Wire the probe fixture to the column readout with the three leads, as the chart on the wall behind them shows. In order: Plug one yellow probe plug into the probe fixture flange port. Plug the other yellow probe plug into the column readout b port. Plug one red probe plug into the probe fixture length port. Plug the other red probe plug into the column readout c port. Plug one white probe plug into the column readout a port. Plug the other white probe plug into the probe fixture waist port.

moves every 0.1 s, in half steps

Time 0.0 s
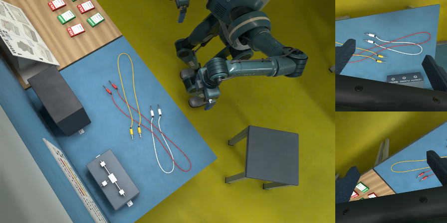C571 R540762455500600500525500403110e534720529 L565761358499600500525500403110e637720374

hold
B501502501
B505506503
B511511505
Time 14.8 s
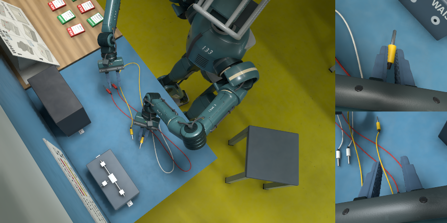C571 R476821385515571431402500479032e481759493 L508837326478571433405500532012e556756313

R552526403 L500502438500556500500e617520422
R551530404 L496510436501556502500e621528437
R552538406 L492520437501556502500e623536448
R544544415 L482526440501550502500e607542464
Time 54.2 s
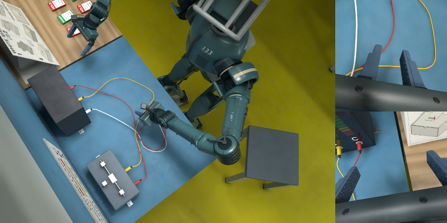C571 R426814436444572459441500581110e494755521 L504829363446572545564500577032e582749301

L530504496500522500500e525502493
L530504499500522500500
L530504499500522500500
L530502499500522500500
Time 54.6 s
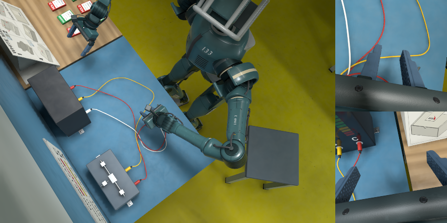C571 R426814436444572459441500581110e494756521 L510830363454572552575500566032e589753298

L537506498500528500500e544560484
L556512493502542499500
L574516489503552500500
L576520489503552500500
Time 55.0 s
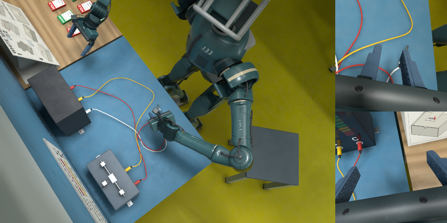C571 R426814436444572459441500581110e494755521 L522832361471571564591500541032e599764295

L566522492501544502500
L547522495500528500500
L529518497500514500500
L512510498500506500500
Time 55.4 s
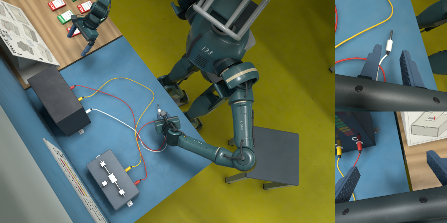C571 R426814436444572459441500581110e494755521 L531836360483571568597500524032e603768295

hold
L500500500
hold
L498506504
L496518514
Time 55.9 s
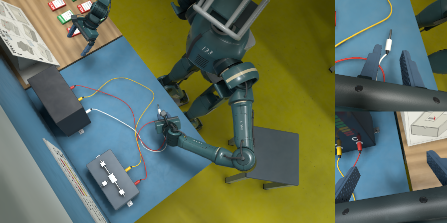C571 R426814436444572459441500581110e494755521 L531837360483571568597500524032e603768295

L492536525
L489556534500498500500
L489566537
L491562530501498502500e454522507
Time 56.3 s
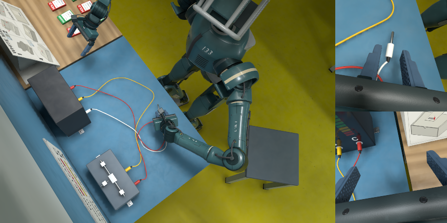C571 R426814436444572459441500581110e494755521 L529847367483571568597500524032e595772296

L495550519e467520507
L498534510
L498520504500500500500
hold
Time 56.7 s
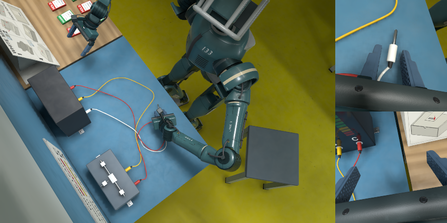C571 R426814436444572459441500581110e494755521 L528855369482571568597500525032e590776297

hold
L500500500500500500468
hold
hold
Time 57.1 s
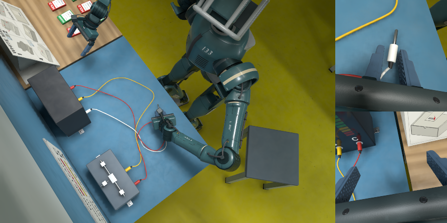C571 R426814436444572459441500581110e494755521 L528856369483571568597500525019e590776297

hold
hold
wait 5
L502500499
hold
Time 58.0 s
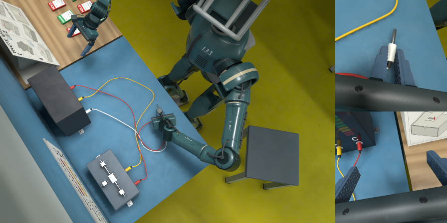C571 R426814436444572459441500581110e494755521 L528856369483571568597500525013e590776297

hold
L501500502
hold
L500498500
L499482498
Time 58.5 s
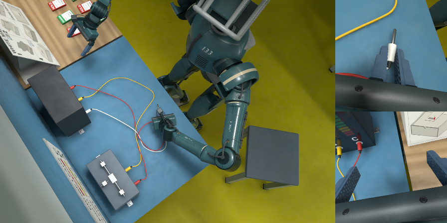C571 R426814436444572459441500581110e494755521 L528855369483571568597500525013e590776297

L498462494497498500500
L490446485489488496500
L482440471478472492500e517446496
L474446465477458491500e525456495
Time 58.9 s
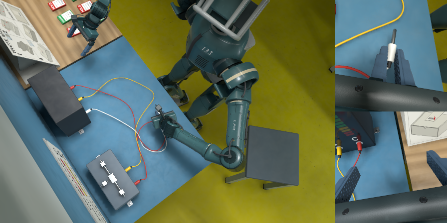C571 R426814436444572459441500581110e494755521 L526844365477578558593500537013e593768296

L471458459482450491500e530478496
L467468457491444495500e533496496
L466476455495442497500
L465482454499440498500
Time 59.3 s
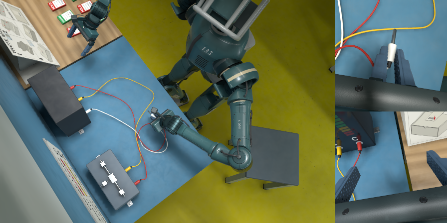C571 R426814436444572459441500581110e494755521 L520838358462582543575500566012e599765295

L465486451500442500500
L466490453498442501500
L465494451500442503500
L465498451501442504500
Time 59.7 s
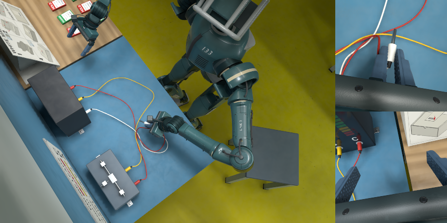C571 R426814436444572459441500581110e494755521 L512836346446581521537500593012e600766295

L465500448502442506500
L464502450502440509500
L463504448500442510500e476514502
L463506448499442511500
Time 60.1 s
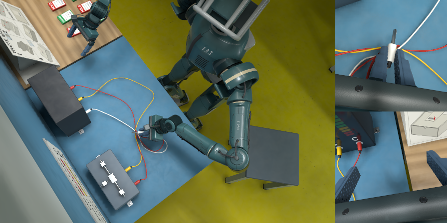C571 R426814436444572459441500581110e494755521 L505836337438578500500500600012e597769295

L464510447497442513500
L463516445496444511500
L460520445496444511500
L460524445495448509500e436520516
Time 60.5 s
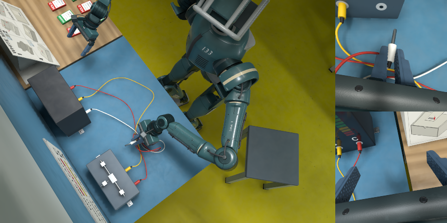C571 R426814436444572459441500581110e494755521 L496840324438572470456500590012e588775297

L461528449497454505500e436514519
L466526458497468503500e449508516
L476524473e470510511
L487514487
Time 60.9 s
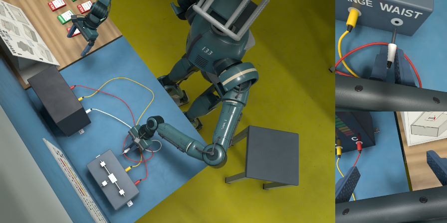C571 R426814436444572459441500581110e494755521 L490845316444571457440501580012e578777300

L495504497
L498500501500500500500
hold
hold
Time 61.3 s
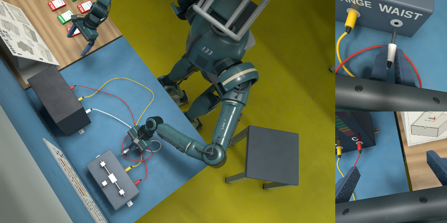C571 R426814436444572459441500581110e494755521 L489845316443570457440501580012e577778300

hold
L496500498502500499500
L489502493
L485500491502500499500
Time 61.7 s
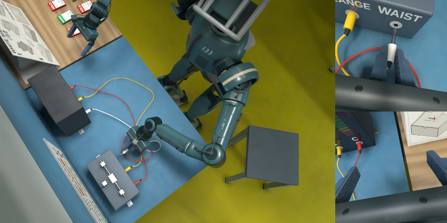C571 R426814436444572459441500581110e494755521 L488845315444571458440501580012e577778301

L485500489
L484500487
L484500487
L483500488
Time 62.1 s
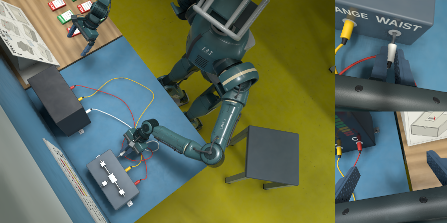C571 R426814436444572459441500581110e494755521 L485845313444572458440500580012e576778301

L481500487
L480500485
L478500482
L478500482
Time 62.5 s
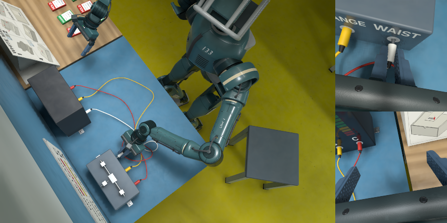C571 R427814436444572459441500581110e494755521 L483845311445572458440500580012e574778302

L476498481
L478498482
L484498487
L491498492
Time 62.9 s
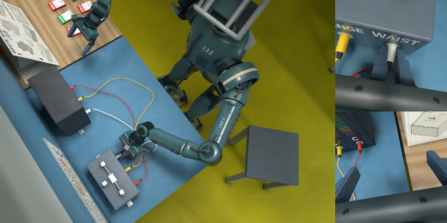C571 R427814436444572459441500581110e494755521 L481845310445573459440500580012e573778302

L496498495498498501500
L499498498
R500500500
hold
hold
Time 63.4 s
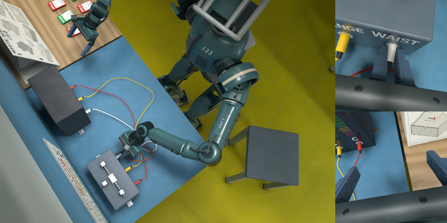C571 R426814436444572459441500581110e494755521 L481845310445572458440501580012e573778302

L499498498498500501520
hold
hold
hold
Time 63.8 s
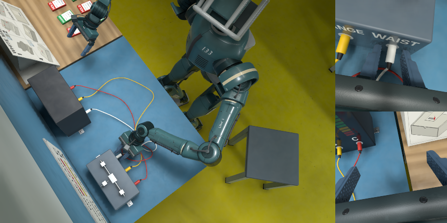C571 R426814436444572459441500581110e494755521 L480845310445572458440501580032e573778302

L500500500
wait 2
L507488505
L516470510500500500540
L529442520500500500540
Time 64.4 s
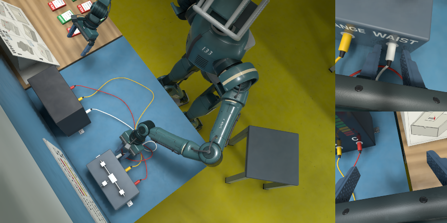C571 R426814436444572459441500581110e494755521 L482842311445572458440501580033e575777301

L543416530500500500540e531458485
L550402539500500500540
L553396539500500500540
L556402540500500500540
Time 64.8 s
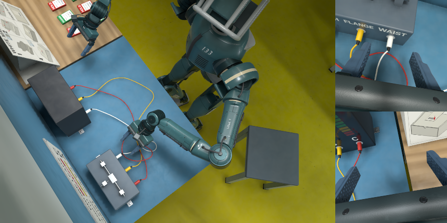C571 R426814436444572459441500581110e494755521 L490826317444572458440500580065e582768298

L557416541502500499540
L549448535500500497532
L536486525e509490498
L519508513e500496500
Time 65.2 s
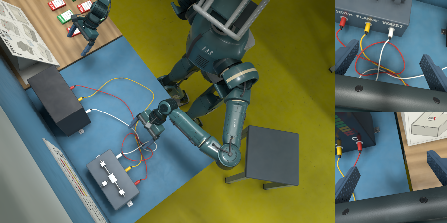C571 R426814436444572459441500581110e494755521 L502812325445572458440501580105e587764297

Re500500500
hold
L500502500500500500500
hold
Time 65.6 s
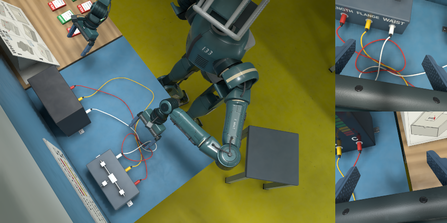C571 R426814436444572459441500581110e494755521 L503813326445572458440501580110e587765297

hold
L500500500
hold
hold
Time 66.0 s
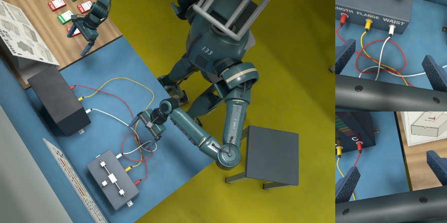C571 R426814436444572459441500581110e494755521 L503813326445572458440501580110e587765297

hold
hold
hold
hold
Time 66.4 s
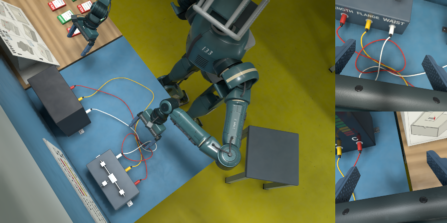C571 R426814436444572459441500581110e494755521 L503813326445572458440501580110e587765297

done
